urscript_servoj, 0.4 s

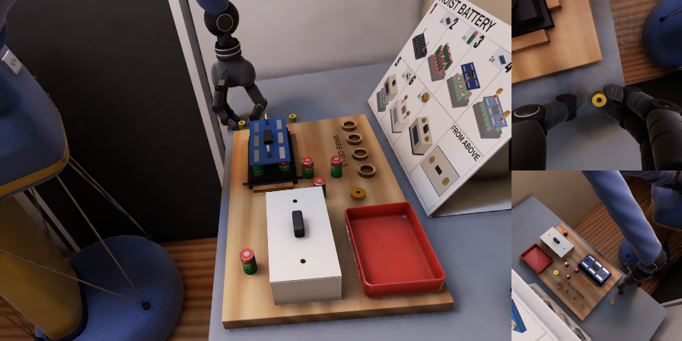R joints -46 139 34 129 -53 11 33, 596 -290 22, 0 0 -100, -68 74 0, 25, tips 0 -25 176, 15 22 178, -15 23 178. Torso joints 539. Base. Camera 286 -1038 515, 30 71 -64, 86 -50 -15
servoj([-0.8025, 2.4285, 0.5955, 2.2525, -0.9246, 0.1866, 0.5779])
rq_move(213)
set_thumb([0.000, -0.025, 0.176])
set_index([0.015, 0.022, 0.178])
set_middle([-0.015, 0.023, 0.178])
set_torso([0.539])
set_base([0.000, 0.000, 0.0000])

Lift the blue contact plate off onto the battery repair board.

servoj([-0.7019, 2.3834, 0.5845, 2.2606, -0.9742, 0.2662, 0.5009])
rq_move(205)
set_thumb([0.000, -0.027, 0.176])
set_index([0.015, 0.024, 0.178])
set_middle([-0.015, 0.025, 0.178])
set_base([0.000, 0.000, -0.0004])
